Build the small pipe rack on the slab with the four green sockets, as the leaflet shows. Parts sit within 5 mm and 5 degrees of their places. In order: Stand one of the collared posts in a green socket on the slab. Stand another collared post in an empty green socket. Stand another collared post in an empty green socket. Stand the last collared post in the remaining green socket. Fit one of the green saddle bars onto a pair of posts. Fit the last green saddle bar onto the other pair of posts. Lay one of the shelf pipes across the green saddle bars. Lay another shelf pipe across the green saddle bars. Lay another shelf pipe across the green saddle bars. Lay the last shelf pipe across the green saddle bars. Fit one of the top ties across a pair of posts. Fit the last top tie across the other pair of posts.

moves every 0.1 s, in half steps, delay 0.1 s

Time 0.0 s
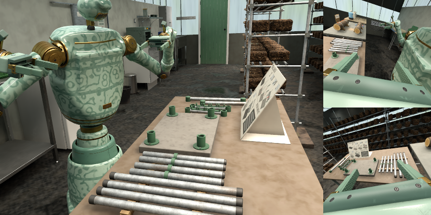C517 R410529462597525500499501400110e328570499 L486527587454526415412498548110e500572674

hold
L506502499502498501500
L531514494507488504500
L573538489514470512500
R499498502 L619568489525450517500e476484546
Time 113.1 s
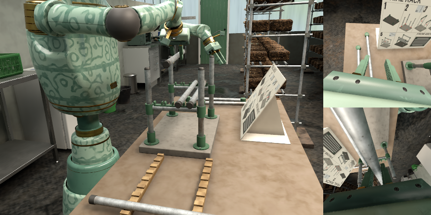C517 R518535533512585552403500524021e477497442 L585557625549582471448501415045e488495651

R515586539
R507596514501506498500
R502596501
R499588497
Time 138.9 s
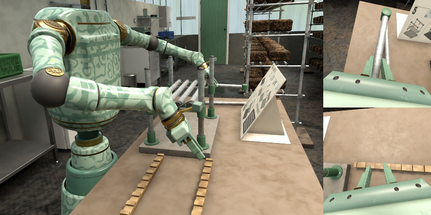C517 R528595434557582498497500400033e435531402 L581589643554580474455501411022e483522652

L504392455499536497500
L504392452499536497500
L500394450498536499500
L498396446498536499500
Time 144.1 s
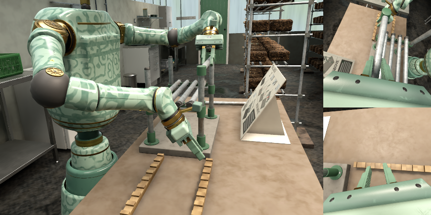C517 R528595434557582498497500400033e435531402 L545542519483579441404500528022e517516610

hold
L498504499502500501526
hold
hold
hold
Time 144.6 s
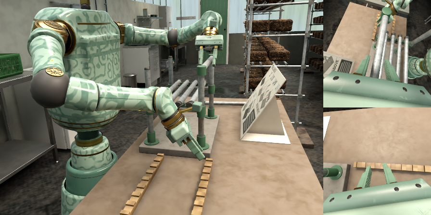C517 R528595434557582498497500400033e435531402 L545542519482579441404499528048e517516610

L499488504
L500470510
L504448519
L505426525
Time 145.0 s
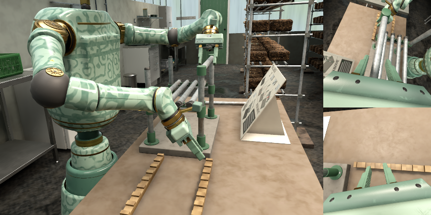C517 R528595434557582499497500400033e435531402 L546538520482579442404499528048e517513611

L513430545500492500500
L525462573500480500500
L534488596498472499500
L539500603498468499500
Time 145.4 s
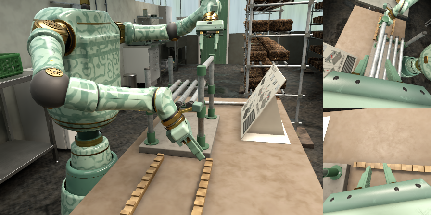C517 R528595434557582499497500400033e435531402 L550527532488579440402499519048e514509620

L539502603500466500500
L540504602500466500500
L540504602500468500500
L539506603500466500500
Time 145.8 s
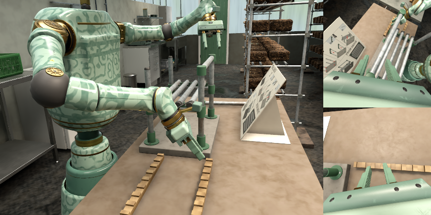C517 R528595434557582499497500400033e435531402 L559528554504579438400500494048e505509635

L540512602500464500500
L540518602500464500500
L539528599500464500500
L537538595500464500500
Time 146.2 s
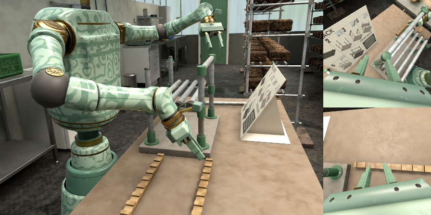C517 R528595434557582499498500400033e435531402 L567531576519579441405500468048e496510644

L534546588501462498500
L533554583501462498500
L529564578500462500500
L529574575500462500500
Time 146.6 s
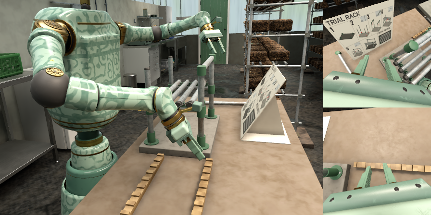C517 R528595434557582499497500400033e435531402 L574542595535579449417500444048e488512651

L527582567500464500500
L524588560500464500500
L521592555500464500500
L520598552501464498500
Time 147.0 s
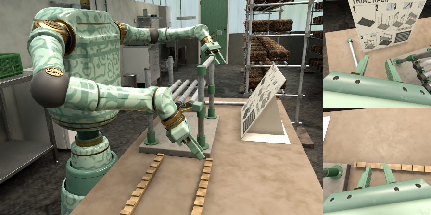C517 R528595434557582499497500400033e435531402 L580560609547579460435500424048e485515653

L518598548501466498500
L517598546500466500500
L517600546500466500500
L517600546500466500500
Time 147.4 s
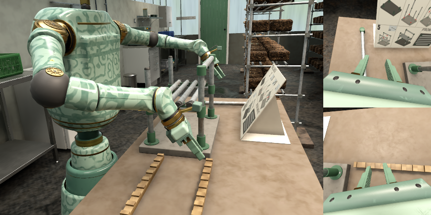C517 R528595434557582498497500400033e435531402 L583581619556579473456500410048e485521651

L520596542501468498500
L522586532501474498500
L522568517500482500500
L521544505
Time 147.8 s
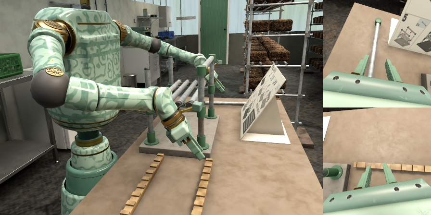C517 R528595434557582498497500400033e435531402 L587601628560578485476500403048e489530646

L517522497
L509508497
hold
hold
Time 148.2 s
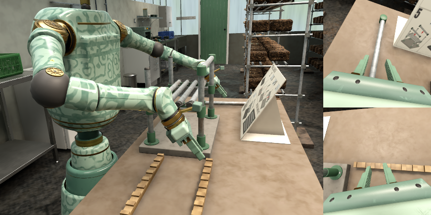C517 R528595434557582498497500400033e435531402 L590605628561578486477500403048e491533643

hold
hold
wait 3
L508512496
L518524495
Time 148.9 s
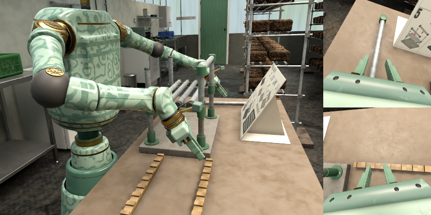C517 R528595434557582498497500400033e435531402 L591606627561578486477501403048e492534642

L528534495
L532538495
L532538492
L529532493
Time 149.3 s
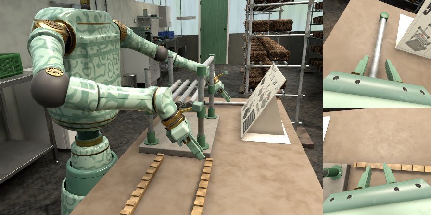C517 R528595434557582498497500400033e435531402 L597614626560579486477500403048e498540630

L522526496
L517520497
L507512497
hold
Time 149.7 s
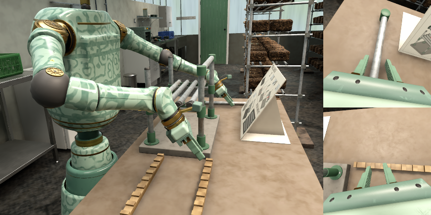C517 R528595434557582498497500400033e435531402 L601618625560579486477500403048e504543619

hold
L499498502500500500460
L500498500500500500460
L500498500500500500460
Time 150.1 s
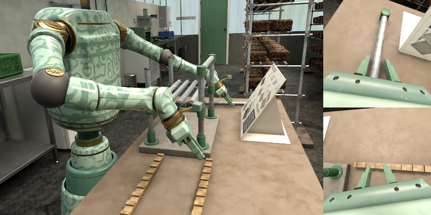C517 R528595434557582498497500400033e435531402 L600618625560579487477501403021e504543619

hold
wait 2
L500478500
L500452500
L498422503
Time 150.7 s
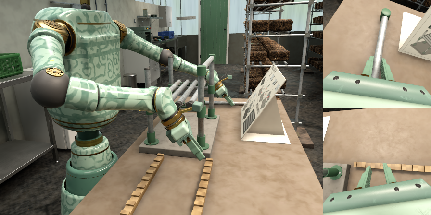C517 R528595434557582498497500400033e435531402 L601616625560579487478501403022e502541624

L493400500
L490388500499504497500
L488386499498506499500
L486382500498508499500
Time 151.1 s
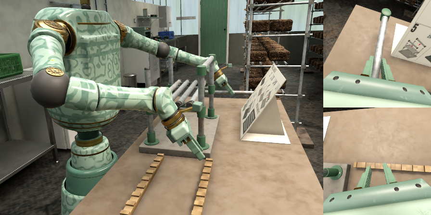C517 R528595434557582498497500400033e435531402 L600596625560579486476501403022e497529639

L482380498500508500500
L481382499500510500500
L481382499499510497500
L479380495499512497500
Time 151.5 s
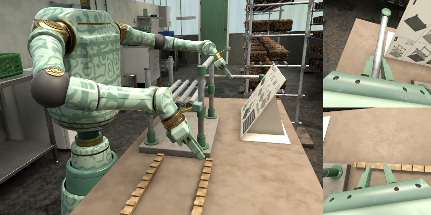C517 R528595434557582498497500400033e435531402 L596572625559579482470501404022e492519646

L477380491498514499500
L469384481498518499500
L461390469498522499500
L453398451499526497500
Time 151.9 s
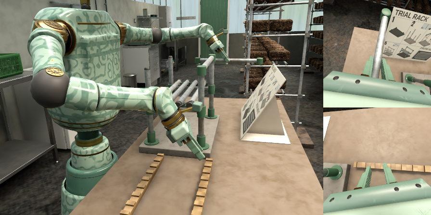C517 R528595434557582498497500400033e435531402 L591549622557579476460500408022e488511651

L446410437499532497500
L440428425500538500500
L437444418500540500500
L436460413498540499500
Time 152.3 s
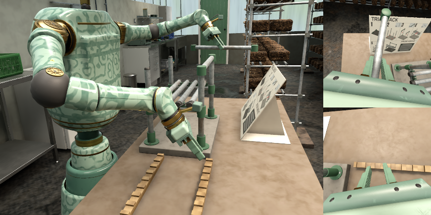C517 R528595434557582498497500400033e435531402 L579533609549579463440501420022e486507652

L435472410498540499500e500492500
L435482407498542499500e504492498
L435488407498542499500
L432490408500540500500
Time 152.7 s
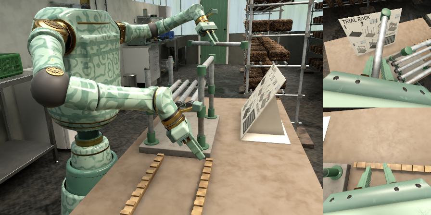C517 R528595434557582498497500400033e435531402 L566528590537578450419500441022e487506652

L426490409500540500500
L423492411498540499500
L417492412497540501500
L415492416499540502500
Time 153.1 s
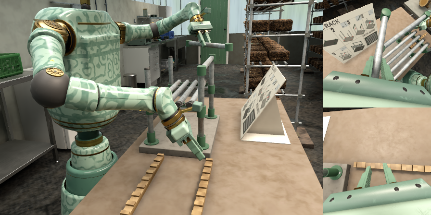C517 R528595434557582498497500400033e435531402 L551527571521578442406500466022e490507650

L412492419500538500500
L407492423498538499500
L402492427497536501500
L400494434499534502500
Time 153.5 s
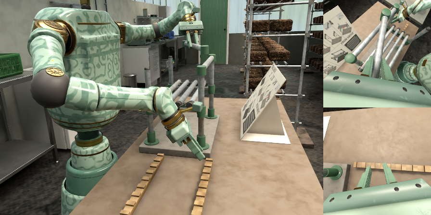C517 R528595434557582498497500400033e435531402 L532527554504578438400500493022e495508645

L397494438500532500500
L398494440498530499500e528500473
L397496442497530501500e532498464
L407502449499528502500e533500462
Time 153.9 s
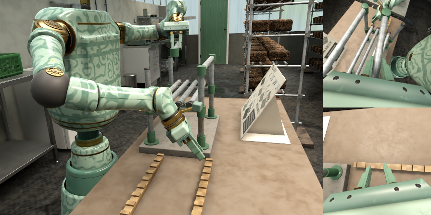C517 R528595434557582498497500400033e435531402 L511526540491578438401500515022e501508639

L422512459500522500500
L454524476498514499500
L482528490
L498516499499502502500
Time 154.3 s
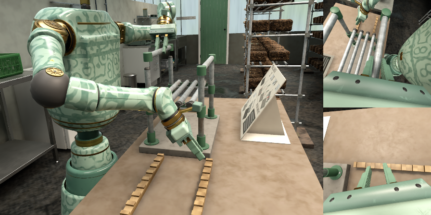C517 R528595434557582499497500400033e435531402 L497530533482578440404500528022e505510635

hold
L500498500
hold
hold
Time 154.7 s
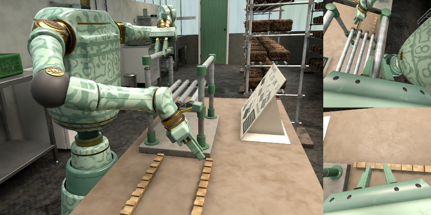C517 R528595434557582499497500400033e435531402 L498532533482578440404499528022e505511635

L498506499
L497516498
L497520498502500501500
L500520500
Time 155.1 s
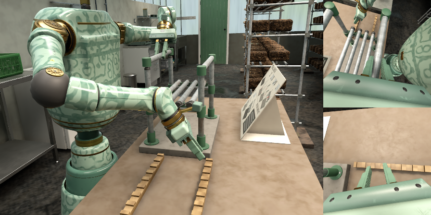C517 R528595434557582498497500400033e435531402 L497534533482578440404499528022e505512635

L499520502
L499522502
L500520500
L500516500
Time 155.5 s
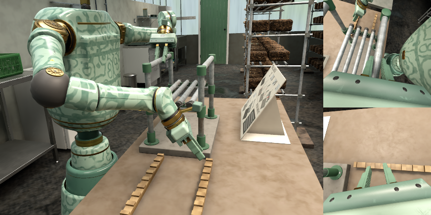C517 R528595434557582498497500400033e435531402 L497539533481578441404498528022e504514635

hold
L497502501
hold
hold
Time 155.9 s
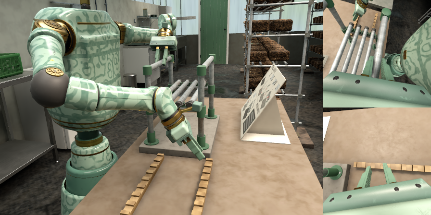C517 R528595434557582498497500400033e435531402 L497541533481578440404499528022e504515636

L497502501501500498526
hold
hold
L500500500
L502496501
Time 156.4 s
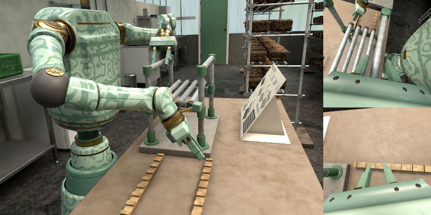C517 R528595434557582498497500400033e435531402 L497541533482578440404499528048e504515636

L501484506
L502468511
L501448520
L501430527
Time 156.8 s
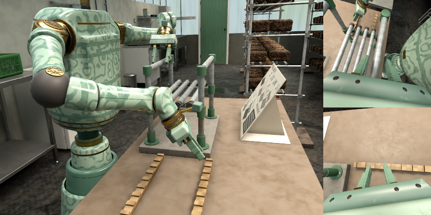C517 R528595434557582499497500400033e435531402 L498536534482578440404499528048e503512637

L496420534
L492418540
L490416544
L487416544
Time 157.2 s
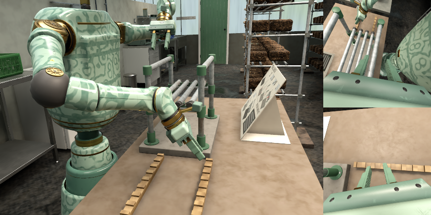C517 R528595434557582499497500400033e435531402 L497520542482578440404499528048e500505641

L487424540
L489436534
L493454524
L494470515
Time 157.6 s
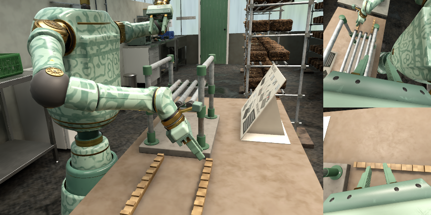C517 R528595434557582498497500400033e435531402 L495505550482578440404500528048e497500643

L497484508
hold
hold
hold
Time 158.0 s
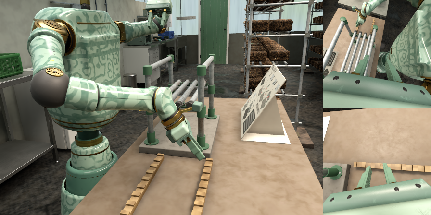C517 R528595434557582498497500400033e435531402 L495502551482578440404499528048e497499643

hold
hold
hold
hold
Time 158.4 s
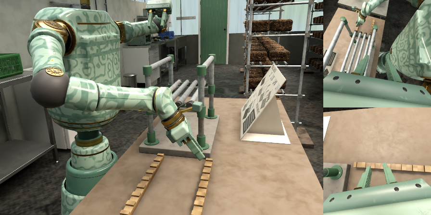C517 R528595434557582498497500400033e435531402 L495502551482578440404499528048e497499643

hold
hold
hold
hold
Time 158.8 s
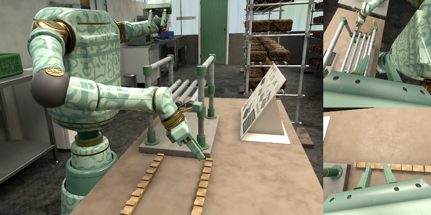C517 R528595434557582498497500400033e435531402 L495502551482578440404499528048e497499643

done
